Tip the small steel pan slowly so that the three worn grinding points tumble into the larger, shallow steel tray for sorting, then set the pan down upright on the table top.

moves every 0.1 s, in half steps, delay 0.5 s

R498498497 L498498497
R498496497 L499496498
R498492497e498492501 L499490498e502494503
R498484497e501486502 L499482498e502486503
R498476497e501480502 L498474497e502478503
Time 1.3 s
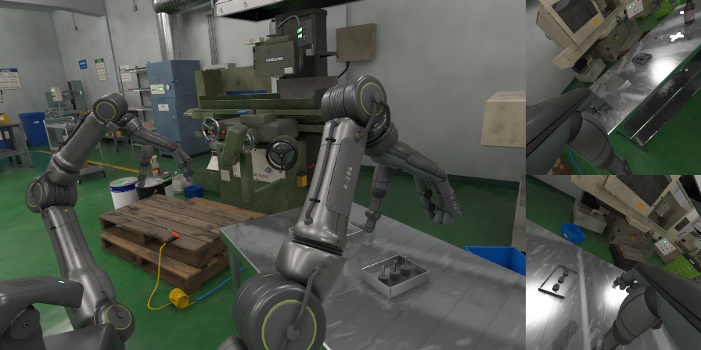C516 R561566390500600500597500525114t518487647i525624648m505625649r485625645l467623622e500575340 L423566480500600500403500475114t518513647i525376648m505376649r485375645l467377622e339571476

R498468497e501470502 L498468497e502470503
R498460497e499462503 L498460497e502462503
R498452497e497452502 L498452497e502454503
R498444497e491440501 L498444497e503446498
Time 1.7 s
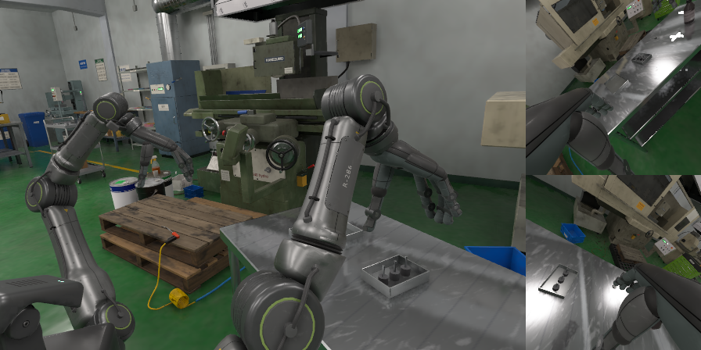C516 R561565390500600500597500525114t518487647i525624648m505625649r485625645l467623622e499575340 L424565480500600500403500475114t518513647i525376648m505376649r485375645l467377622e339571476

R498436497e479426500 L499436498e504440491
R498438497e482430501 L499436498e503440494
R496440498e488436503 L498440497e502444496
R499446498e499448503 L498446497e502450503
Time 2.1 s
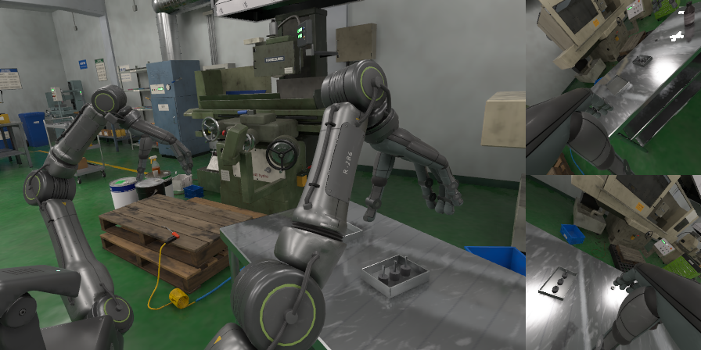C516 R561559390500600500597500525114t518487647i525624648m505625649r485625645l467623622e500570340 L424560480500600500403500475114t518513647i525376648m505376649r485375645l467377622e339566476

R499446498e498446501 L499446498e502448503
R499446498e497446502 L499446498e502448503
R498444497e497444502 L498444497e503448501
R498448497e503452501 L498446497e502450503
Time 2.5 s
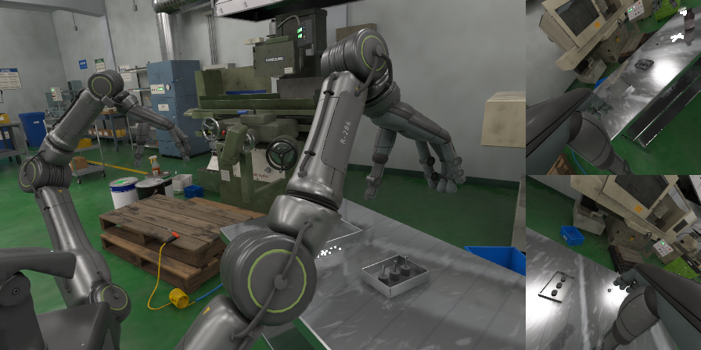C516 R561548389500600500597500525114t518487647i525624648m505625649r485625645l467623622e497556340 L423548480500600500403500475114t518513647i525376648m505376649r485375645l467377622e339553474

R498446497e501450502 L498446497e502448503
R498446497e498446501 L499446498e502448503
R498446497e498446501 L499446498e502448503
R495444496e497444502 L498444497e503446501
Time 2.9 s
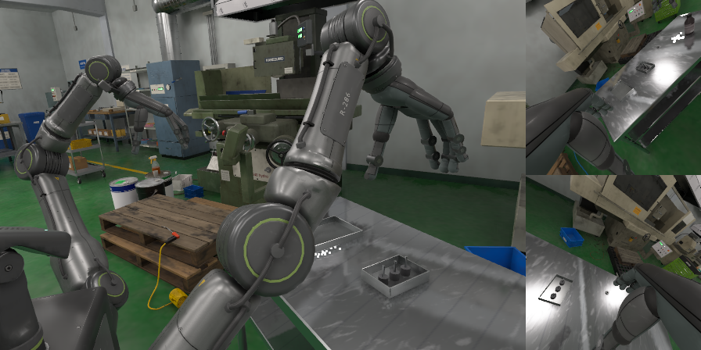C516 R561538390500600500597500525114t518487647i525624648m505625649r485625645l467623622e497546340 L423539480500600500403500475114t518513647i525376648m505376649r485375645l467377622e339544474

R498446497e499448503 L498446497e502448503
R498444497e497444502 L498444497e503446501
R498446497e499448503 L498444497e502448503
R498448497e503452501 L498446497e502448503
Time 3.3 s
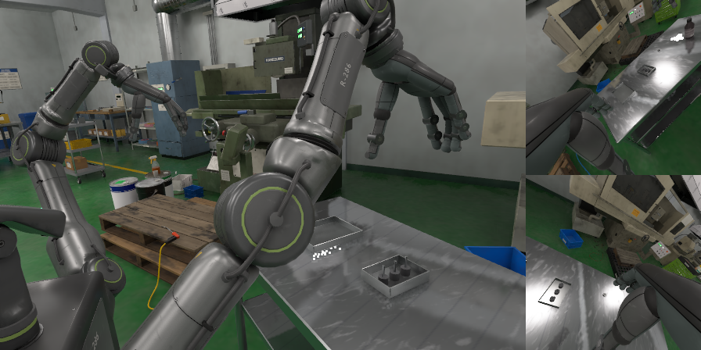C516 R561530390500600500597500525114t518487647i525624648m505625649r485625645l467623622e497539340 L424531480500600500403500475114t518513647i525376648m505376649r485375645l467377622e339537474

R498446497e498448501 L498444497e502448503
R498448497e501448502 L498446497e503448505
R496444498e497444502 L499444498e504446502
R495444496e494442501 L498442497e503446501
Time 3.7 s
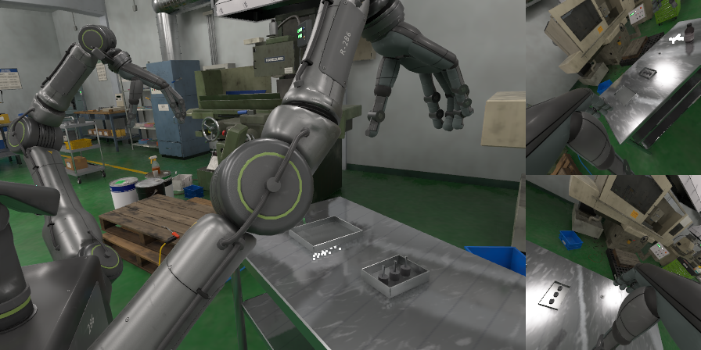C516 R561521390500600500597500525114t518487647i525624648m505625649r485625645l467623622e497530340 L423522480500600500403500475114t518513647i525376648m505376649r485375645l467377622e339528474

R498446497e496444500 L498444497e503448501
R497448495e501450502 L498448497e502450503
R498448497e501450502 L498448497e503450505
R498446497e499448503 L499446498e503448505
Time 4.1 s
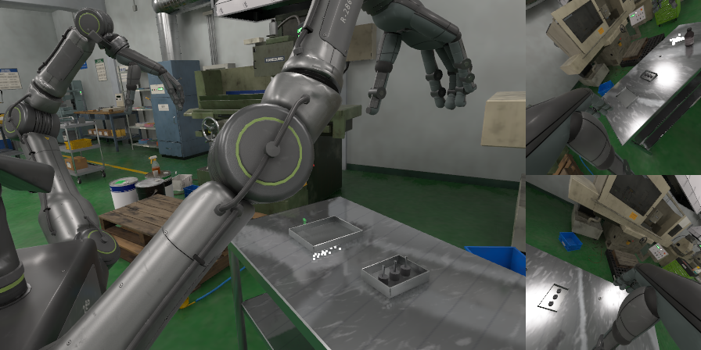C516 R561511390500600500597500525114t518487647i525624648m505625649r485625645l467623622e497519340 L423511480500600500403500475114t518513647i525376648m505376649r485375645l467377622e339516474

R498446497e499446503 L498444497e502448503
R497444495e497442502 L498442497e503446501
R497446495e498446501 L498446497e502448503
R497446495e497444502 L498446497e504448502
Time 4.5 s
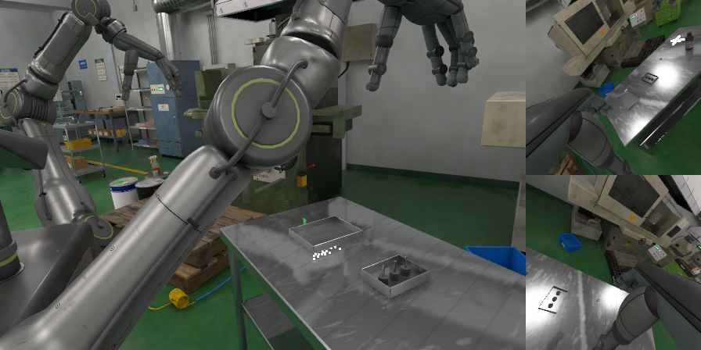C516 R561501390500600500597500525114t518487647i525624648m505625649r485625645l467623622e497510340 L423502480500600500403500475114t518513647i525376648m505376649r485375645l467377622e339507474

R498446497e497446502 L498446497e502448503
R498448497e501450502 L498446497e502448503
R498446497e498446501 L498444497e504446502
R497446495e498446501 L498444497e502448503
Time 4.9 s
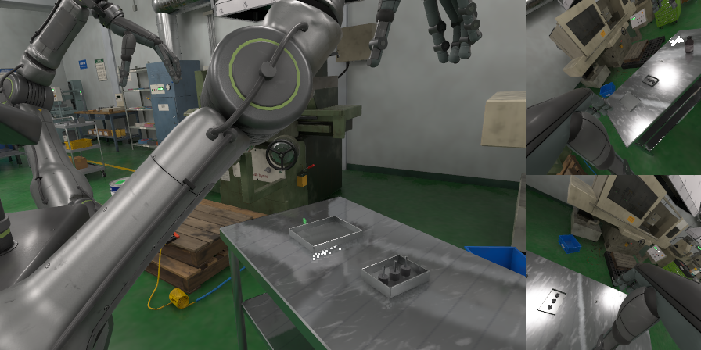C516 R561492390500600500597500525114t518487647i525624648m505625649r485625645l467623622e497500340 L423492480500600500403500475114t518513647i525376648m505376649r485375645l467377622e339498474

R497446495e497446502 L498446497e502448503
R495450496e504454502 L498450497e501452506
R496456498e513466502 L498456497e503458512
R498464497e518476503 L498462497e502464515
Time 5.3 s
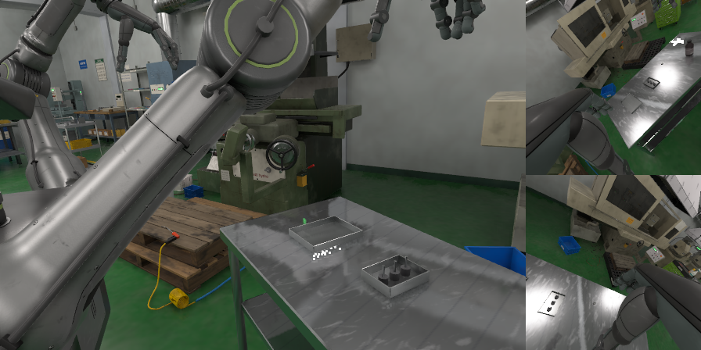C516 R561484390500600500597500525114t518487647i525624648m505625649r485625645l467623622e497493340 L423485480500600500403500475114t518513647i525376648m505376649r485375645l467377622e339491474

R498472497e511480503 L499472498e503472512
R498482497e504484502 L498480497e501482506
hold
hold
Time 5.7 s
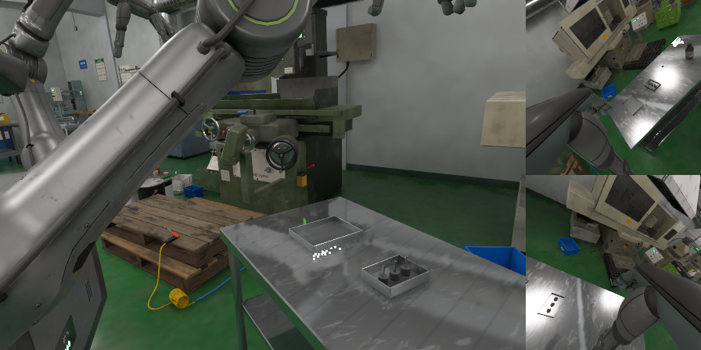C516 R561474390500600500597500525114t518487647i525624648m505625649r485625645l467623622e498483340 L423475480500600500403500475114t518513647i525376648m505376649r485375645l467377622e339480475

hold
hold
L509510504502504499500
L521524508502508499500
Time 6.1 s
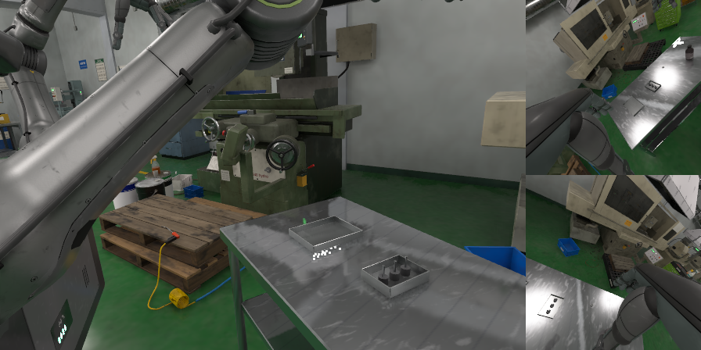C516 R561471390500600500597500525114t518487647i525624648m505625649r485625645l467623622e500481340 L424472481500600500403500475114t518513647i525376648m505376649r485375645l467377622e339477476

L539544514503514498500
L553558515502518496500
L570572512504524495500
L581582508506530494500
L591586500508532493500
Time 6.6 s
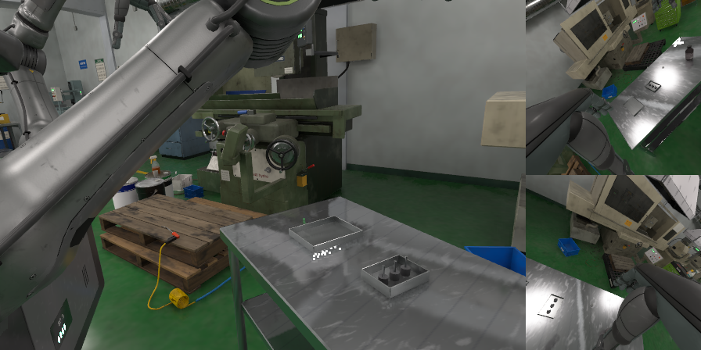C516 R561471390500600500597500525114t518487647i525624648m505625649r485625645l467623622e500481340 L424472481500600500403500475114t518513647i525376648m505376649r485375645l467377622e339477477

L594588494509534492500
L595586488508534490500
L597584483508532490500e606588586
L591580481508530490500e594574566
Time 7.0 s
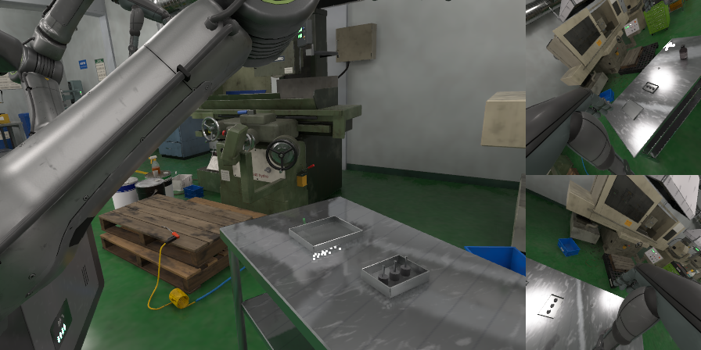C516 R561471390500600500597500525114t518487647i525624648m505625649r485625645l467623622e500480340 L433481484502600502401502485114t518513647i525376648m505376649r485375645l467377622e344484488

L584574481509526492500e591572553
L581570480509526492500e608586555
L587574479509528492500
L596580478509528492500
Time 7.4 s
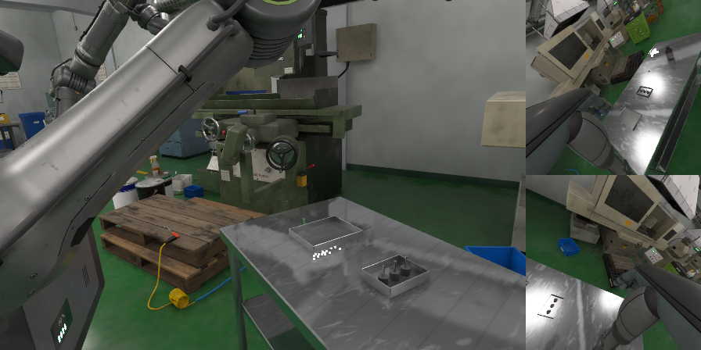C516 R561471390500600500597500525114t518487647i525624648m505625649r485625645l467623622e500481340 L449497484506600506400506505114t518513647i525376648m505375649r485375645l467377622e358498505

L598584477509526492500
L597584476509526492500
L595584472509524492500
L594584471509524492500
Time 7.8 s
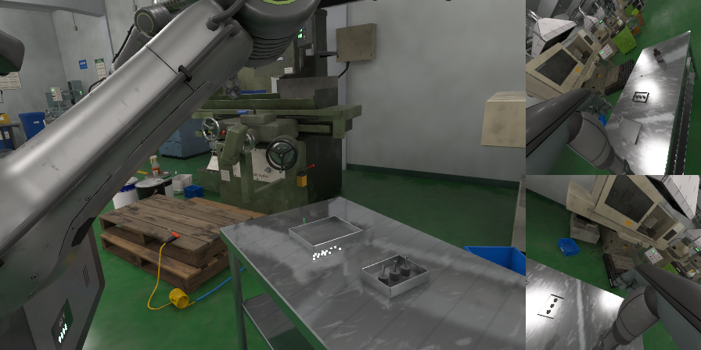C516 R561470390500600500597500525114t518487647i525624648m505625649r485625645l467623622e500480340 L467512481513599510404510525114t518513647i525376648m505375649r485375645l467377622e381516519

L596586470509524492500
L593586469511522491500
L594588466511522491500
L590586464511522491500
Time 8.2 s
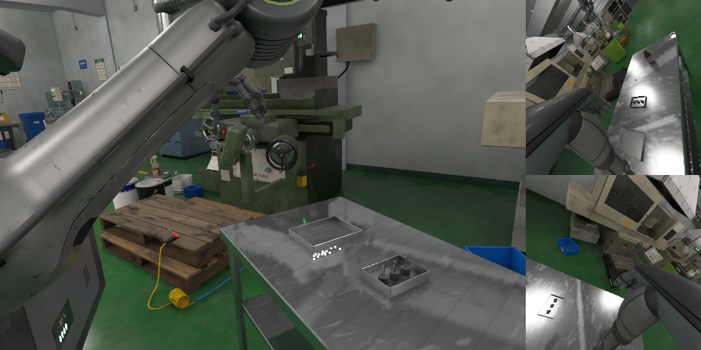C516 R561471390500600500597500525114t518487647i525624648m505625649r485625645l467623622e500481340 L484527478519597512410512541114t518513647i525376648m505375649r485375645l467377622e405535523

L591586461511522491500
L589586457512522493500
L588588456510520494500
L588586453509520492500
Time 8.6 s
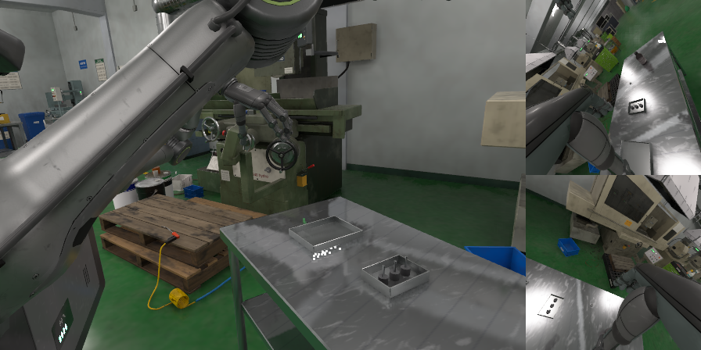C516 R561471390500600500597500525114t518487647i525624648m505625649r485625645l467623622e500481340 L499541473524596514416514552114t518513647i525376648m505375649r485375645l467377622e421550520

L587584451511520491500
L587584451511520491500
L588584449511520491500
L587584447513518490500
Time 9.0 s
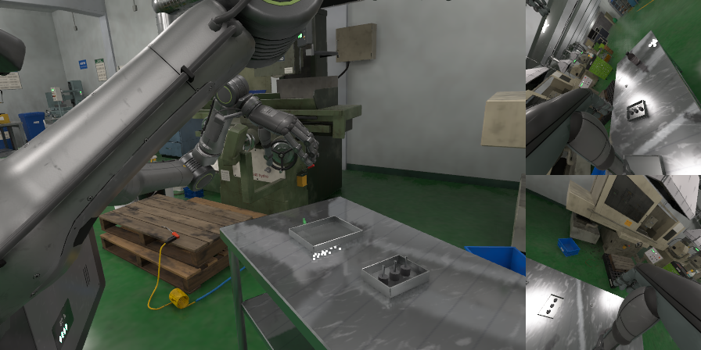C516 R561471390500600500597500525114t518487647i525624648m505625649r485625645l467623622e500480340 L518558466531594517425513565114t518513647i525376648m505375649r485375645l467377622e444576507

L586582445513518490500
L586582445514516492500
L585584443514516492500
L584584442514516492500
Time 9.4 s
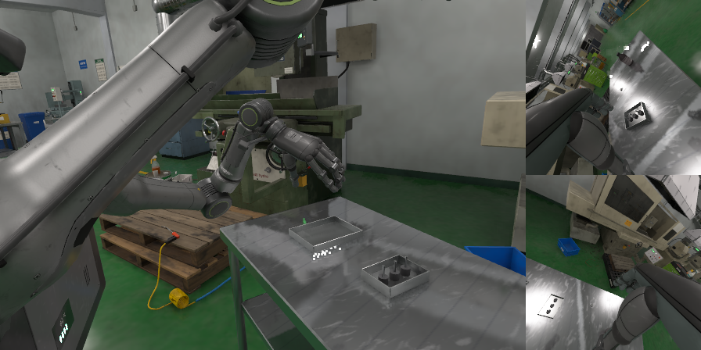C516 R561471390500600500597500525114t518487647i525624648m505625649r485625645l467623622e500480340 L534574458537591518434512574114t518513647i525376648m505375649r485375645l467377622e456594490

L580586439516516491500
L572580441517514493500
L561572446515512494500
L545556455511510496500
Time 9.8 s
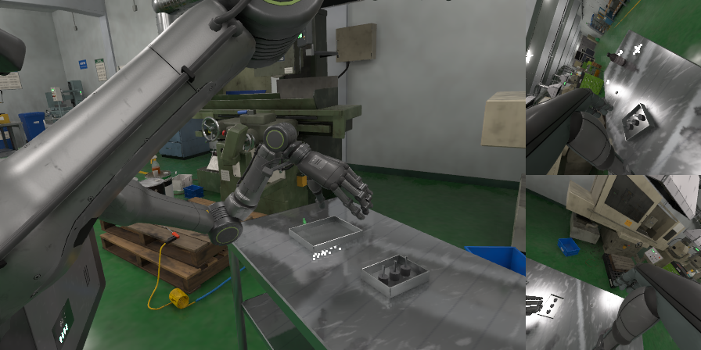C516 R561471390500600500597500525114t518487647i525624648m505625649r485625645l467623622e500480340 L549588449543588520443509582114t518513647i525376648m505375649r485375645l467377622e464606471

L533542465510508497500
L519526477507506496500
L509512488
hold
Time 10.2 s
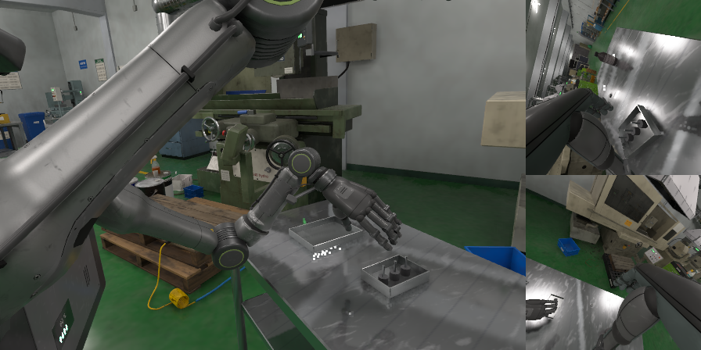C516 R561471390500600500597500525114t518487647i525624648m505625649r485625645l467623622e500480341 L562602440548585523450505587114t518513647i525376648m505375649r485375645l467377622e467613458

L499498498500500500500
hold
hold
L504510502
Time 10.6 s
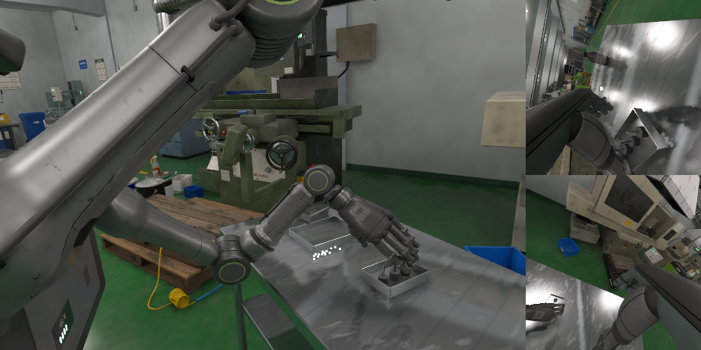C516 R561471390500600500597500525114t518487647i525624648m505625649r485625645l467623622e500480341 L569610433551582526455500589114t518513647i525376648m505375649r485375645l467377622e469616447

L509524507
L512542509
L514554508
L512558505
L505554501t500499500i500502500m500502500r500502500l500501501
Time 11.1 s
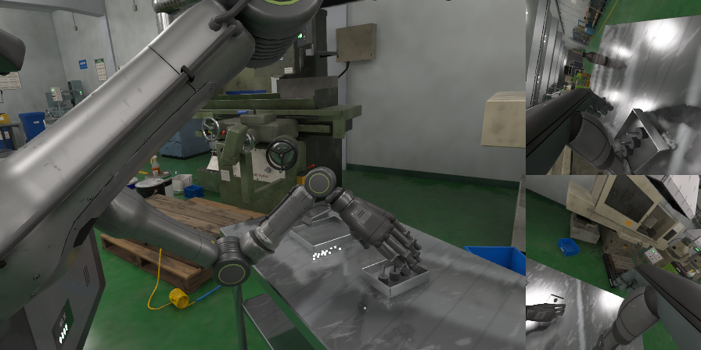C516 R561471390500600500597500525114t518487647i525624648m505625649r485625645l467623622e500480341 L570611433551582526455500589114t518513647i525376648m505375649r485375645l467377622e469616447

L502544499t500495501i500505501m500505500r500505500l500504502
L499532498t500492501i500508501m500508500r500508500l500506503
L498518501t500490501i500509500m500510500r500510500l500507504
L498508504t500489500i500510500m500511500r500511500
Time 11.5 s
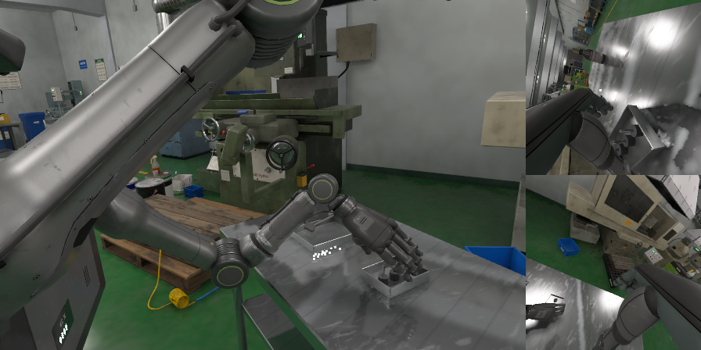C516 R561471390500600500597500525114t518487647i525624648m505625649r485625645l467623622e500480341 L572619435551582525455500589114t518513647i525376648m505375649r485375645l467377622e467619446

L496500505t500497501i500499500m500499500r500504500
L496498505t500488502i500503502m500500501
L496498505t501473502i500512502m500504500
L495498503t501465500i499520502m500509500
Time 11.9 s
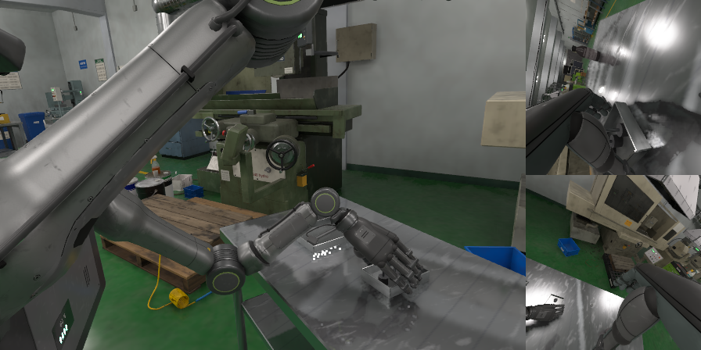C516 R561471390500600500597500525114t518487647i525624648m505625649r485625645l467623622e500480341 L573626435551582525455500589109t518508648i525381649m505380649r485380645l467381624e465621445

L497498502i499521502
Lt502466499i499521502m500511500r500502500l500501500
hold
Lt503466499l500499500
